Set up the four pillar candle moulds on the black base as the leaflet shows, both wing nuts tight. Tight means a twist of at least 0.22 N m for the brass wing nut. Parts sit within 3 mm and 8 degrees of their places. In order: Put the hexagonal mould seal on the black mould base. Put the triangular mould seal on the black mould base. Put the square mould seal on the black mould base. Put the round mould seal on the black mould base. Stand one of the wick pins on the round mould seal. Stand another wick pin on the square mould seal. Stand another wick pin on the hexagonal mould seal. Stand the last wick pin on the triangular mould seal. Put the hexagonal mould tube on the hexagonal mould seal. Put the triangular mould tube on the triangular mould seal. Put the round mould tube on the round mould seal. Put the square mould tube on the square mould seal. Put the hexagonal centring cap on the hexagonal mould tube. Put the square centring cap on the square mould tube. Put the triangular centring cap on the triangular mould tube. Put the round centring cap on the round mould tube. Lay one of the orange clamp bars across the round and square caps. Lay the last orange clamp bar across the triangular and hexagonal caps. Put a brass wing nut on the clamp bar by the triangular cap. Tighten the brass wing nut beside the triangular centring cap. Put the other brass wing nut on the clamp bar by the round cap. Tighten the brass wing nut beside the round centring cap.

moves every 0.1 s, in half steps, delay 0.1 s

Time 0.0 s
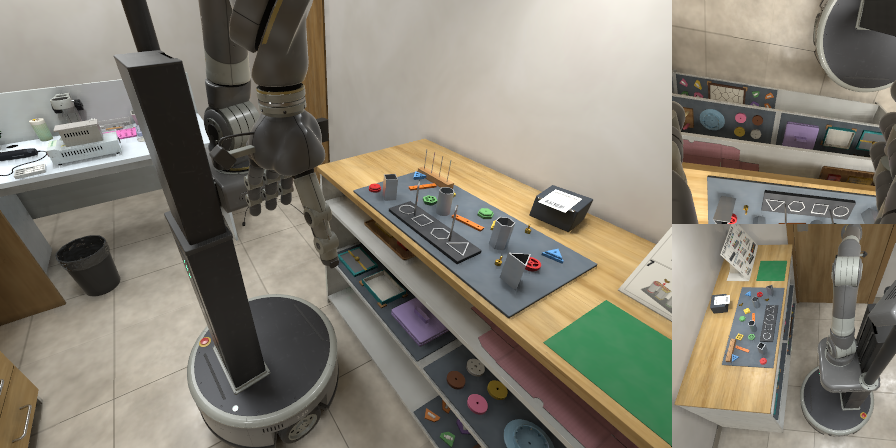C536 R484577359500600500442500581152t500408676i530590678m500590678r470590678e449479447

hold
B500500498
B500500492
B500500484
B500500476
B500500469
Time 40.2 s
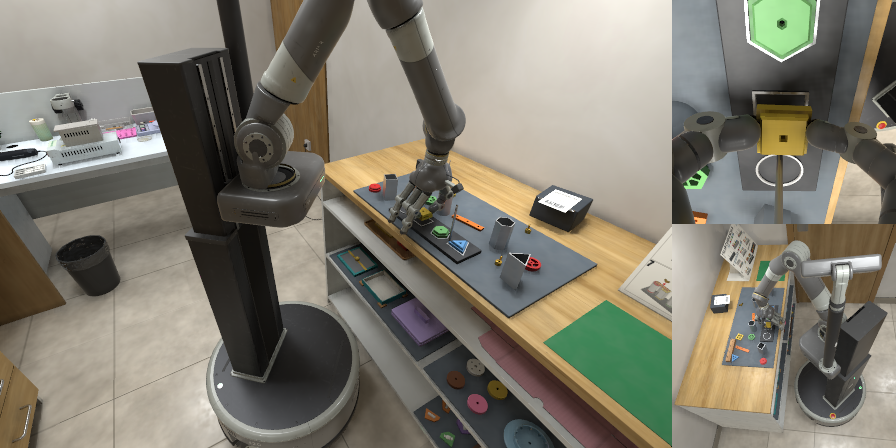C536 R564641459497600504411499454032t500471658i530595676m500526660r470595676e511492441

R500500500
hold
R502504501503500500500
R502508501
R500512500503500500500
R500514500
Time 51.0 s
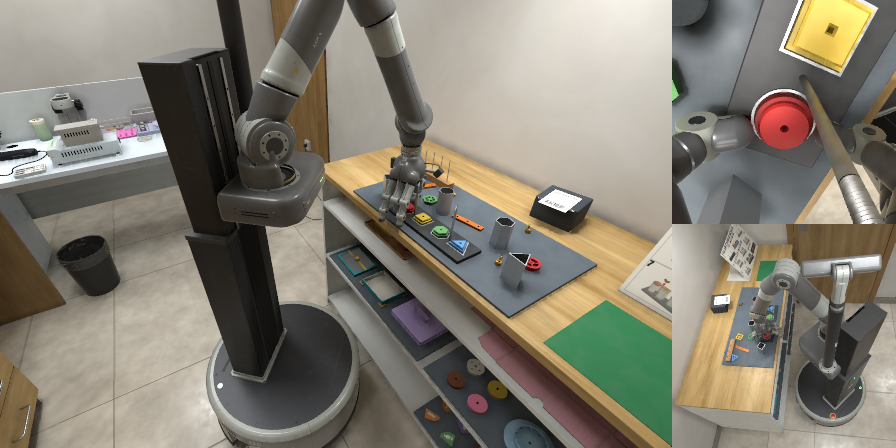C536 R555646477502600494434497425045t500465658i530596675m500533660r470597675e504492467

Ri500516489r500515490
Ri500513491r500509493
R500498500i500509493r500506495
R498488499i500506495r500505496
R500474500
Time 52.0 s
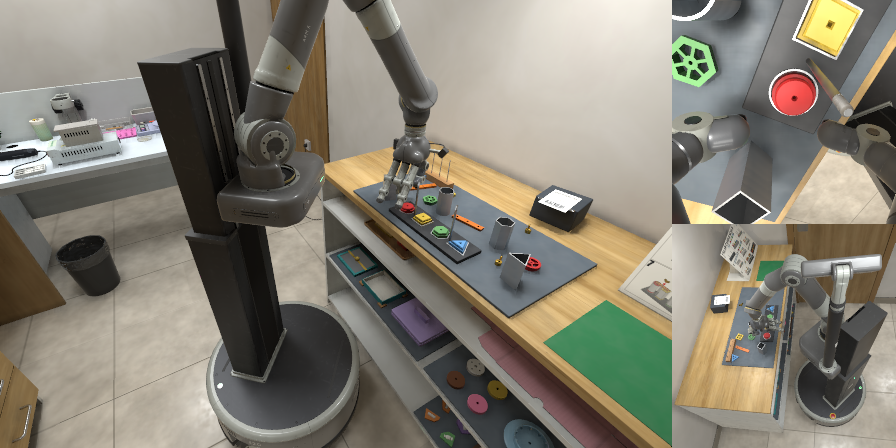C536 R557629481502600494436497423049t500463658i530619662m500535660r470622660e495486463

R558446602499482504500i500503497
R563470611499482504500i500507494e549534541
R565488612499482504500
R566498611499480504500i500507493
R563502608500480503500i500503497
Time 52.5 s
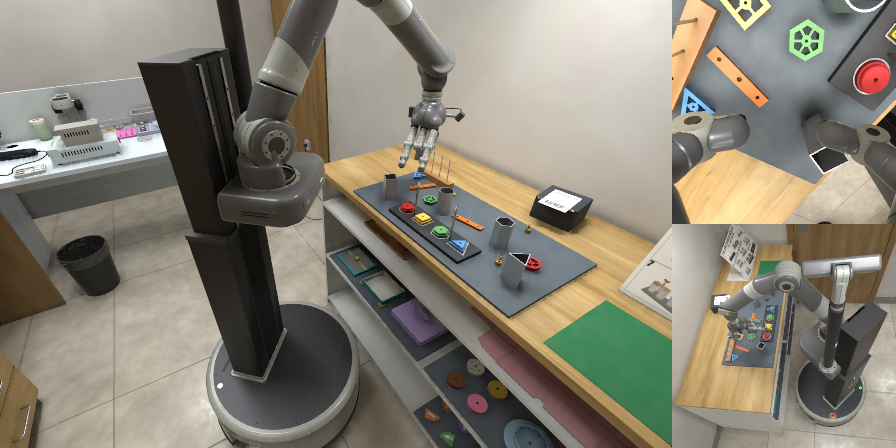C536 R573616508499600493450494414049t500463658i530622660m500535660r470622659e502492472

R555506596500484503500i500502498
R545510577502486501500i500503497
R531516553502490501500i500504496
R518520531
R507514514501498498500
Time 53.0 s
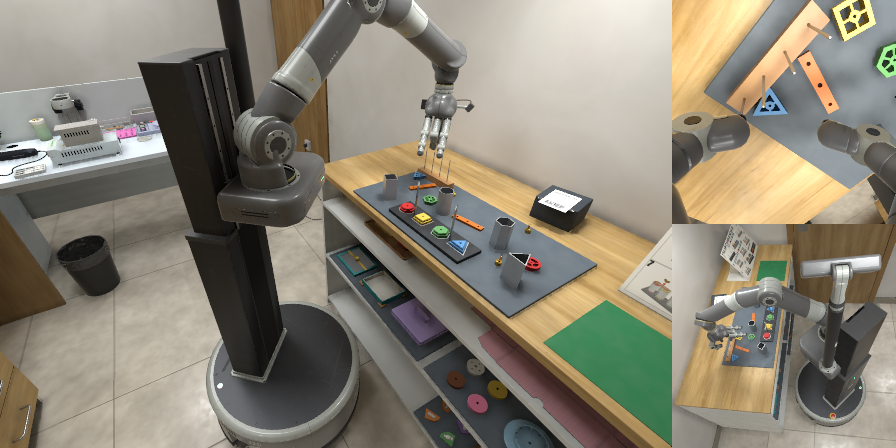C536 R586618532496600491463491407049t500463658i530622660m500535660r470623659e515508486

hold
R501498498
hold
Rt500504500i500503497m500495500r500502498
R500502500t500512500m500488500
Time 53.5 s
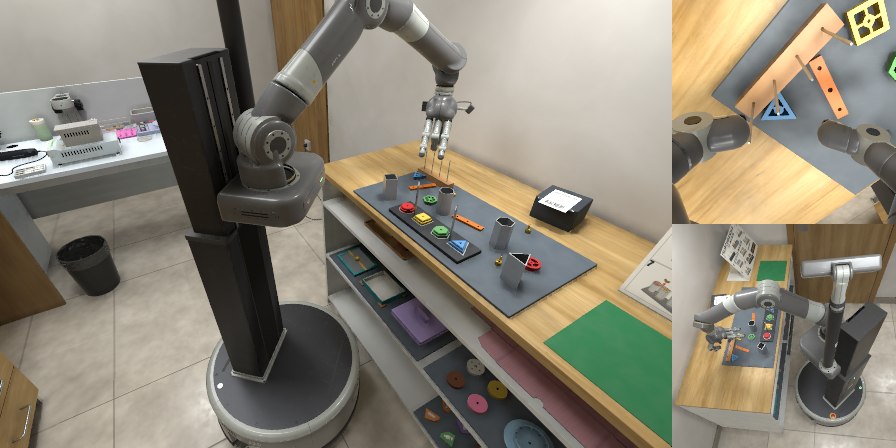C536 R587619534497600492464491407049t500463658i530622660m500535660r470623659e516510487

Rm500488500
R500504500t500511500m500489500
R500506500t500503500m500495500
R500516500t500501500m500496500
R500526500t500501500
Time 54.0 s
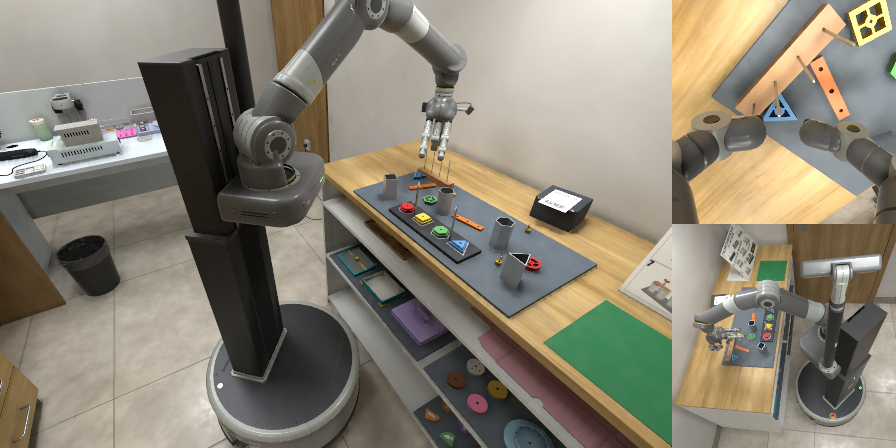C536 R588620534497600492464491407022t500475658i530621660m500521660r470622660e517510487

R501530498t500503500
R500528500t500500499m500498499
R500522500t500502498i500502498m500496498r500501499
R500514500t500502499i500503497m500501500r500504496
R500508500m500502501
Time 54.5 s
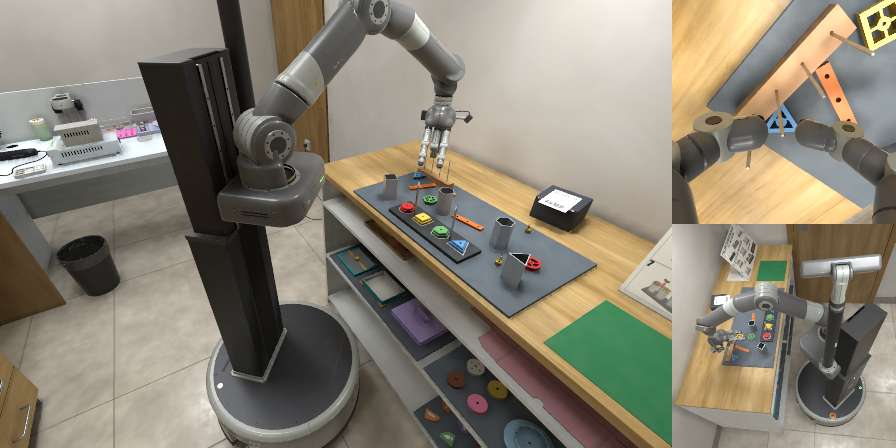C536 R588628534497600492464491407018t500476658i530621661m500517659r470621660e518513488

Ri500503497m500502501
hold
Rt500501500
Rt500504500i500506495m500496500r500504497
Rt500505500m500495500
R498502499m500495500
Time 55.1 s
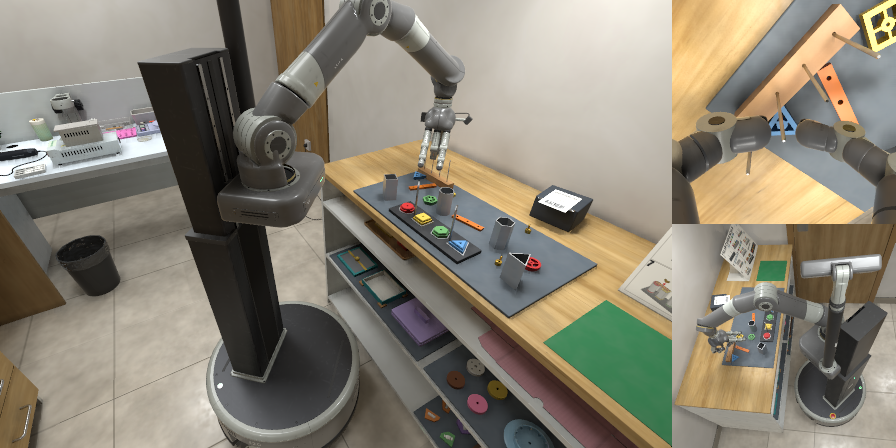C536 R588629534497600492464491407016t500479658i530619662m500518660r470622660e519513489

Rt500504500m500495500
R500502500t500503500m500495500
Rt500504500m500495500
Rt500504500m500495500
Rt500504500
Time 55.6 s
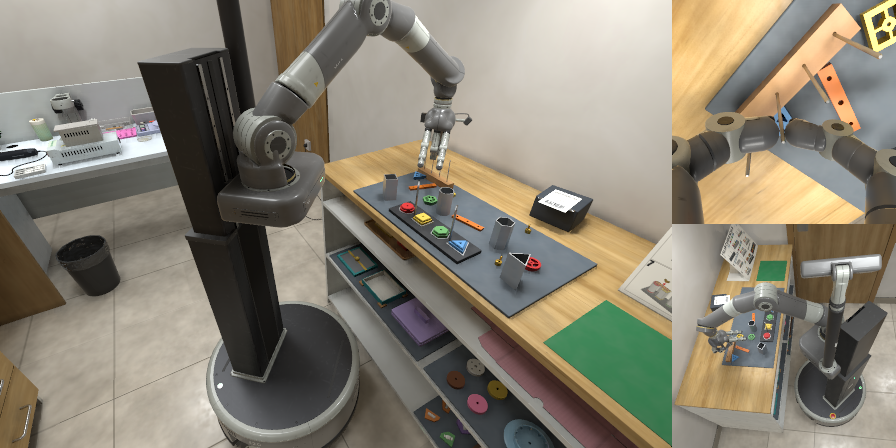C536 R588629534497600492464491407002t500485658i530624657m500510660r470625657e519514489

Rt500500499m500498498r500499501
Rt500501498i500497502m500495496r500495504
Rt500502497i500492507m500493495r500493506
R500496500t500503498i500490508m500494497r500492506
R500488500t500504498i500492506r500492506
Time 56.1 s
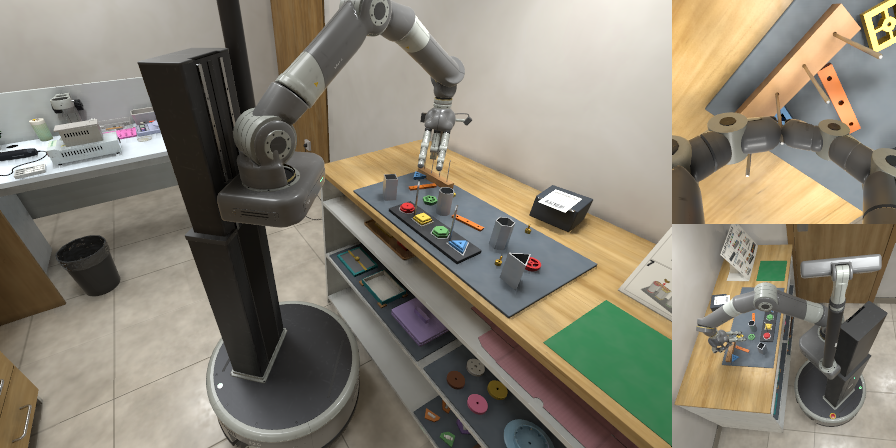C536 R588629534497600492464491407000t500486657i530617663m500508659r470619662e519514489

R500474497i500494505r500492506
R500454497i500493505m500494497r500492505
R498438496i500495503r500492505
R490440484i500498501r500492505
R480454468i500501499r500492505
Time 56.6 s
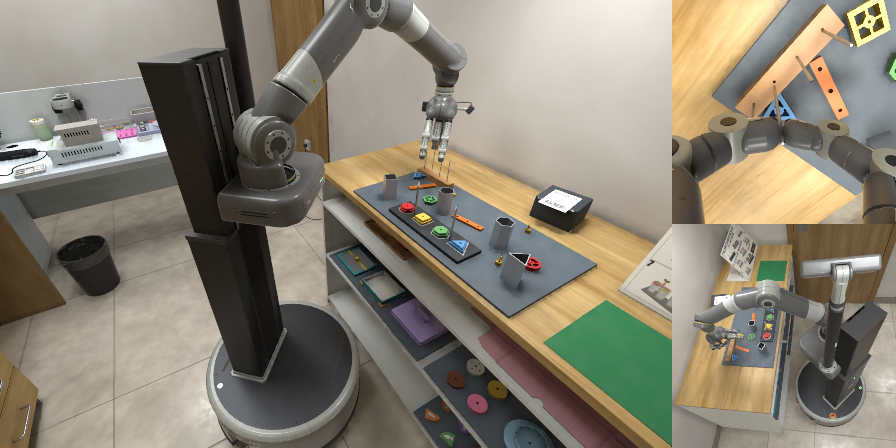C536 R587618533497600492464492407000t500486657i530605672m500508659r470607670e516510487

R468474444r500492505
R458488425
R450496411
R444500403e457448440
R442500398
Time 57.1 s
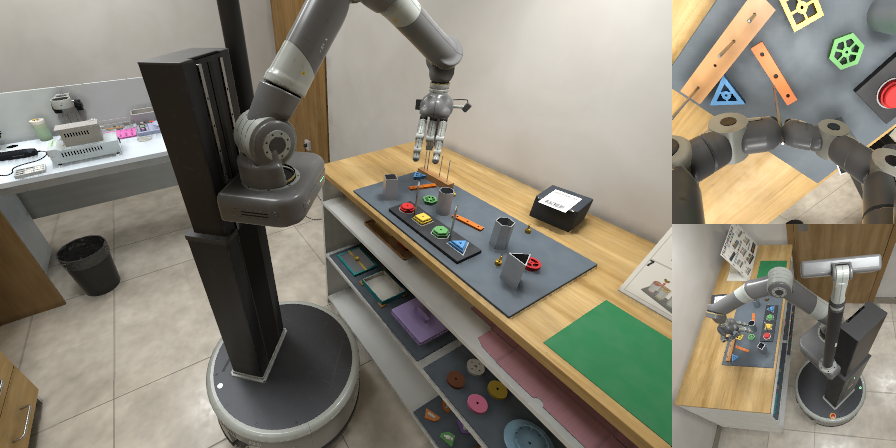C536 R577613514498600492464492407000t500486657i530603673m500508659r470598676e506496476

R442500398
R441500400
R444500403
R451502412
R459506428
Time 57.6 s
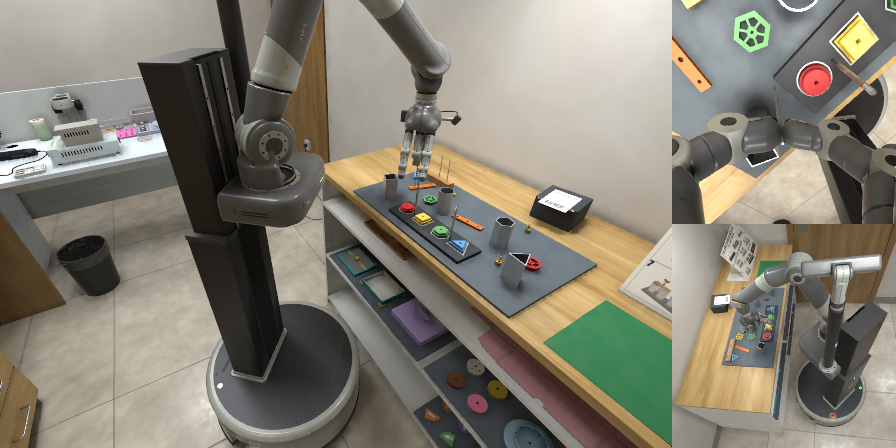C536 R561613486498600493464492407000t500486657i530603673m500508659r470598676e492485461

R470514451
R483520470
R495514488500500500500
hold
R500498500
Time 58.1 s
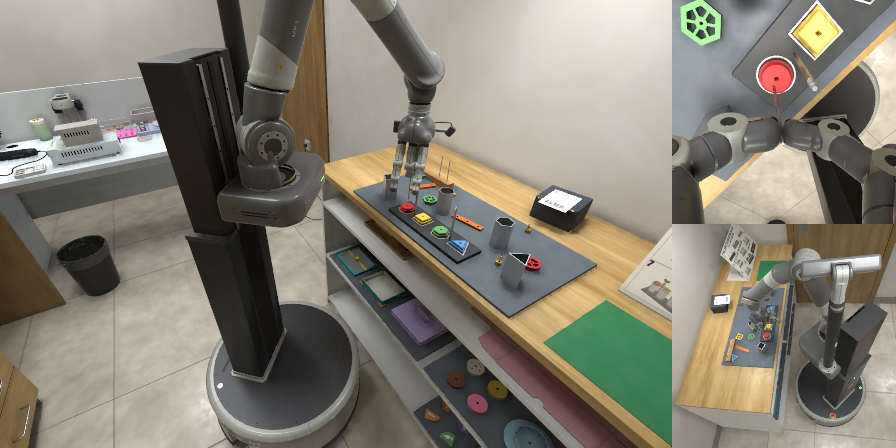C536 R555617477498600493464492407000t500486657i530603673m500508659r470598676e487482456

hold
R500502500499500502500
R500508500496500502500
R501514498494500500500
R501518498
